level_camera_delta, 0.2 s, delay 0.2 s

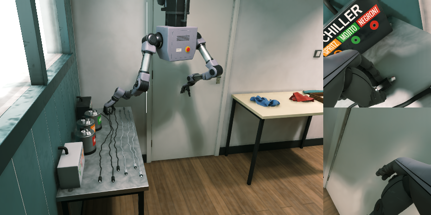R 264 783 2271, -1 100 -1, -60 0 80, 96, tips 15 -12 123, 26 105 124, 5 106 125, -16 106 122, -40 102 103. L -440 862 1922, 4 100 2, 97 -5 22, 19, tips 15 -30 125, 22 -64 126, 5 -64 126, -11 -40 66, -27 -37 60. Base. Camera 878, 1 38 92, 100 -3 0

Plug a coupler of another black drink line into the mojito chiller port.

R501500500t500500500i500500500m500500500r500500500l500500500 L502502500500500499493t500498499i500502500m500508500r500500500l500500500 B500500500
